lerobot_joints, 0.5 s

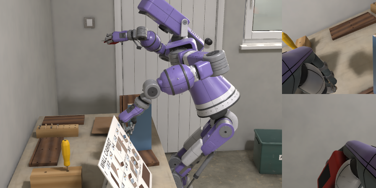R joints 71 62 -20 137 22 -80 -16, 539 -319 392, 66 -67 -34, 74 65 16, 33, tips 1 21 122, 24 66 125, 7 74 126, -14 66 121. L joints 103 128 -94 114 95 -38 11, 261 550 150, -1 -17 -99, -91 -41 8, 0, tips 15 -40 125, 24 -52 125, 6 -54 125, -10 -41 61. Torso joints 395. Base. Camera -44 2050 791, 16 -94 -29, -99 -16 -1
{"right_j1.pos": 70.8, "right_j2.pos": 61.6, "right_j3.pos": -19.5, "right_j4.pos": 136.6, "right_j5.pos": 22.5, "right_j6.pos": -79.8, "right_j7.pos": -16.3, "right_grip.pos": 35, "right_thumb_x.pos": 0.6, "right_thumb_y.pos": 21.4, "right_thumb_z.pos": 121.9, "right_index_x.pos": 24.2, "right_index_y.pos": 65.5, "right_index_z.pos": 124.7, "right_middle_x.pos": 7.1, "right_middle_y.pos": 73.9, "right_middle_z.pos": 125.9, "right_ring_x.pos": -13.8, "right_ring_y.pos": 65.8, "right_ring_z.pos": 121.3, "left_j1.pos": 103.4, "left_j2.pos": 128.5, "left_j3.pos": -94.4, "left_j4.pos": 114.4, "left_j5.pos": 94.6, "left_j6.pos": -37.8, "left_j7.pos": 11.1, "left_grip.pos": 0, "left_thumb_x.pos": 15.5, "left_thumb_y.pos": -40.3, "left_thumb_z.pos": 124.5, "left_index_x.pos": 23.5, "left_index_y.pos": -51.7, "left_index_z.pos": 125.1, "left_middle_x.pos": 6.1, "left_middle_y.pos": -54.2, "left_middle_z.pos": 125.5, "left_ring_x.pos": -10.0, "left_ring_y.pos": -41.0, "left_ring_z.pos": 61.3, "t1.pos": 395.4, "forward.pos": 0.0, "left.pos": 0.0, "turn_left.pos": 0.0}

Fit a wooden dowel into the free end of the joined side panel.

{"right_j1.pos": 72.0, "right_j2.pos": 61.5, "right_j3.pos": -19.4, "right_j4.pos": 136.6, "right_j5.pos": 23.2, "right_j6.pos": -80.5, "right_j7.pos": -16.7, "right_grip.pos": 19, "right_thumb_x.pos": 14.0, "right_thumb_y.pos": 71.4, "right_thumb_z.pos": 99.0, "right_index_x.pos": 20.0, "right_index_y.pos": 38.1, "right_index_z.pos": 112.5, "right_middle_x.pos": 5.5, "right_middle_y.pos": 54.3, "right_middle_z.pos": 118.6, "right_ring_x.pos": -10.7, "right_ring_y.pos": 57.8, "right_ring_z.pos": 119.2, "left_j1.pos": 109.1, "left_j2.pos": 133.5, "left_j3.pos": -114.5, "left_j4.pos": 115.6, "left_j5.pos": 69.1, "left_j6.pos": -20.5, "left_j7.pos": 18.1, "left_grip.pos": 0, "left_thumb_x.pos": 15.4, "left_thumb_y.pos": -45.5, "left_thumb_z.pos": 123.0, "left_index_x.pos": 22.8, "left_index_y.pos": -49.2, "left_index_z.pos": 124.2, "left_middle_x.pos": 6.0, "left_middle_y.pos": -51.1, "left_middle_z.pos": 124.1, "left_ring_x.pos": -10.0, "left_ring_y.pos": -41.1, "left_ring_z.pos": 61.3, "t1.pos": 391.6, "forward.pos": 0.1, "left.pos": -0.1, "turn_left.pos": 0.0}
